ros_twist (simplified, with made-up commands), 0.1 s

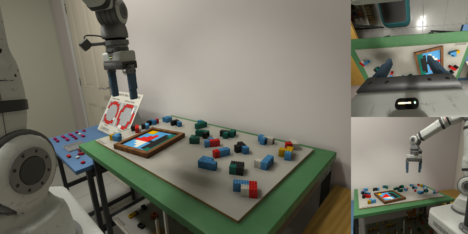R 383 198 259, 0 0 -100, -1 100 0, 97. Base. Camera 59 -403 363, 63 73 -27, 74 -67 -8

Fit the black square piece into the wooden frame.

twist: {linear: {x: 0.100, y: -0.149, z: -0.103}, angular: {x: 0.00, y: 0.01, z: 0.17}}
gripper: {position: 0.057}
cmd_vel: {linear: {x: 0.000, y: 0.000}, angular: {z: 0.00}}
